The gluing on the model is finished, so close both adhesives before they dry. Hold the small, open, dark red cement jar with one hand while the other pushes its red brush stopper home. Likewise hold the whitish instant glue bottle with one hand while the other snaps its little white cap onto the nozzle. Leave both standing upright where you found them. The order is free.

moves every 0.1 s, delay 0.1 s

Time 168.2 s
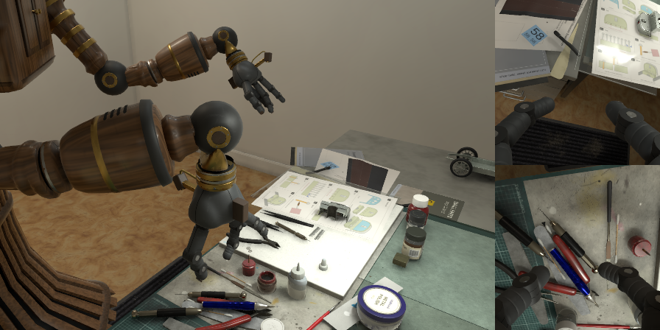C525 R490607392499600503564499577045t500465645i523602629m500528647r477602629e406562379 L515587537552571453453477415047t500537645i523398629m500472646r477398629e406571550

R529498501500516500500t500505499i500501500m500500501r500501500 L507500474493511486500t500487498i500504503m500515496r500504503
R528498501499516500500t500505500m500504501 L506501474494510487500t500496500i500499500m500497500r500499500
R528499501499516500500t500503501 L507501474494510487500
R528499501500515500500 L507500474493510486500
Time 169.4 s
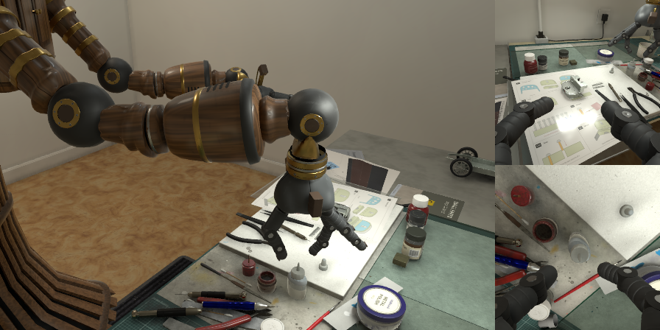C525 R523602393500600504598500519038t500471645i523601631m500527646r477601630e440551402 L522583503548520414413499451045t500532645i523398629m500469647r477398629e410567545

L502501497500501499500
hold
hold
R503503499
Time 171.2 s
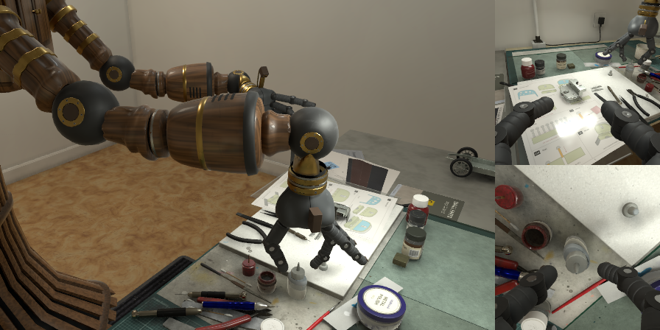C525 R523610393500600503599500517038t500471645i523601631m500527646r477601631e441551404 L523584502547518414412500452045t500532645i523398629m500469647r477398629e412566545

R503512499
hold
hold
Rt500506500m500495500
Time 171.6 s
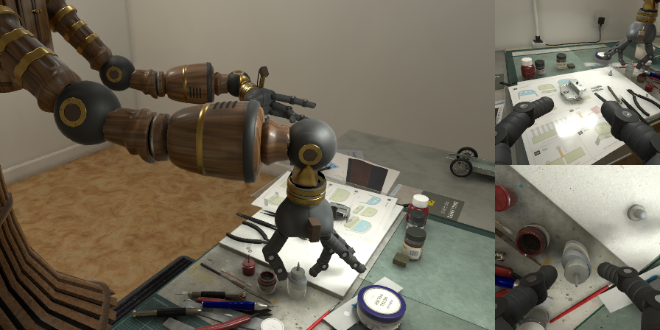C525 R523613393500600503599500517038t500471645i523601631m500527646r477601631e441551405 L523584502547518414412500452045t500532645i523398629m500469647r477398629e412566545

Rt500513500m500488500
Rm500488500
R503503499t500504499i500501499m500495499r500501499
Rt500508497i500499501m500490496r500499501
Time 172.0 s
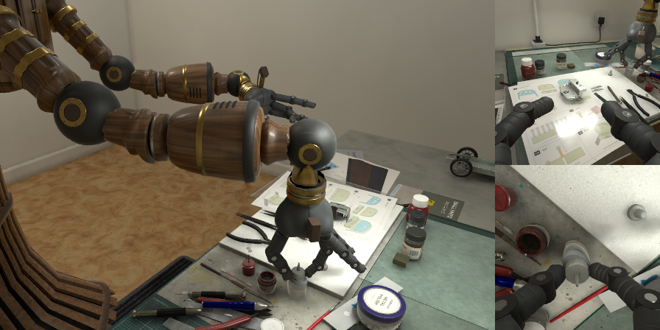C525 R523613393500600503599500517019t500481645i523601631m500518647r477601631e441551405 L523584502547518414412500452045t500532645i523398629m500469647r477398629e412566545

Rt500512495i500496504m500483493r500496504
Rt500513495i500493506m500482493r500493506
Ri500493506r500493506
Ri500494505r500494505
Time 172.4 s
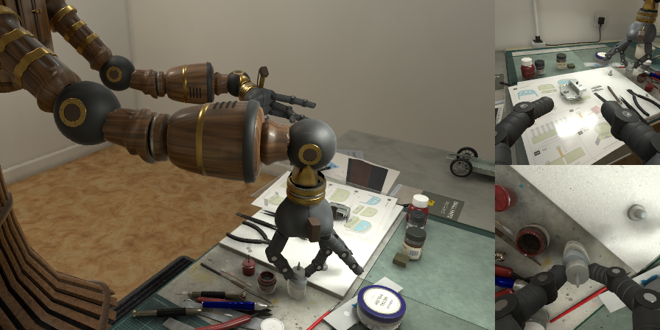C525 R523613393500600503599500517016t500482644i523596635m500516646r477596635e441551405 L523584502547518414412500452045t500532645i523398629m500469647r477398629e412566545

Ri500495504r500495504
hold
R503501499
R503494499
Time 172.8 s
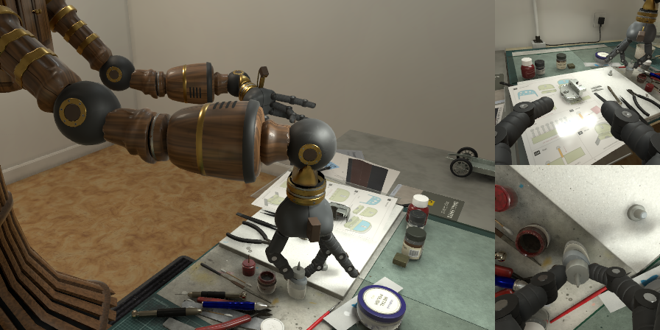C525 R523613393500600503599500517016t500482644i523589640m500516646r477589640e441551405 L523584502547518414412500452045t500532645i523398629m500469647r477398629e412566545

R503485500500501500500
R503475508500502500500i500500499r500500499
R503470519500503500500
R504475533500504501500
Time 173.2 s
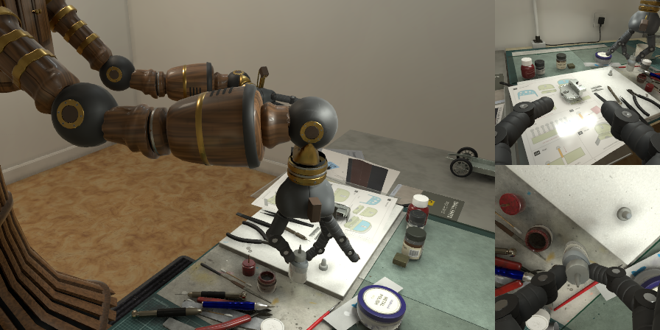C525 R523604396501600502599499515016t500482644i523587641m500516646r477587641e440552404 L523584502547518414412500452045t500532645i523398629m500469647r477398629e412566545

R504484543500505501500
R505488548500505500500
R505490549500505500500
R505490549500506501500
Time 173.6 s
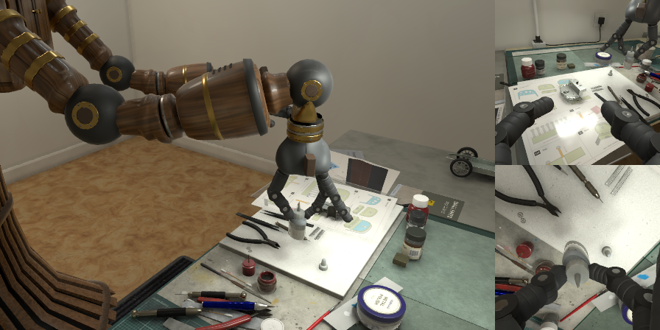C525 R525595416501600502600499507016t500482644i523584643m500516646r477584643e441554412 L523584502547518414412500452045t500532645i523398629m500469647r477398629e412566545

R504491549501505501500
R505491549501505500500
R505490548500505500500
R504490548500505501500
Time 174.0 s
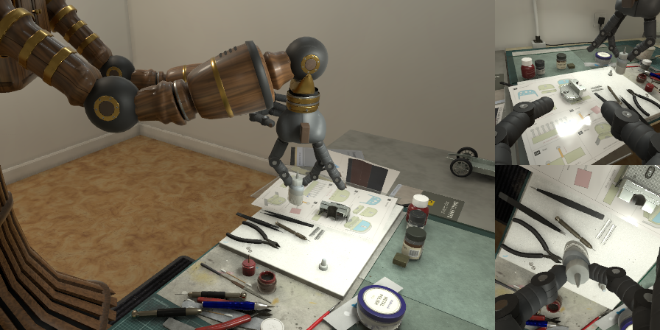C525 R526590438501600502600499499016t500482644i523584643m500516646r477584643e444554426 L523584502547518414412500452045t500532645i523398629m500469647r477398629e412566545

R504491549500505501500
R504491549500506500500
R504490549500506500500
R504490549500505500500
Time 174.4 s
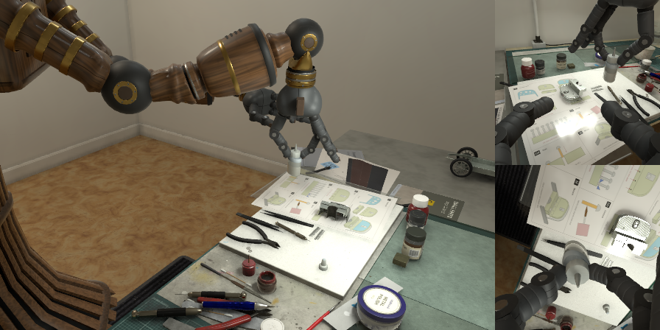C525 R527585460500600502599500490016t500482644i523584643m500516646r477584643e447550442 L523584502547518414412500452045t500532645i523398629m500469647r477398629e412566545

R504490549501505500500
R504491547501505500500
R504491542500504500500
R503494531500503500500
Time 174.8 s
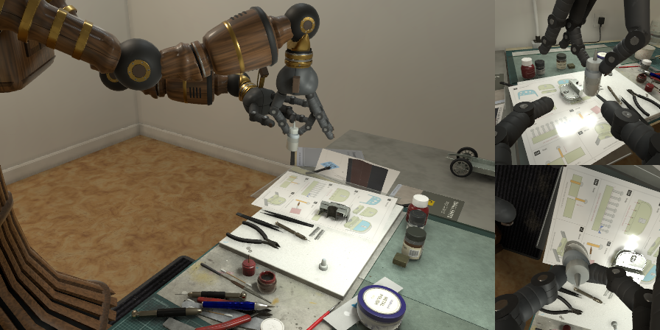C525 R529580482500600502598500482016t500482644i523584643m500516646r477584643e449542455 L523584502547518414412500452045t500532645i523398629m500469647r477398629e412566545

R503497519500502499500
R503500508
R502501502
hold
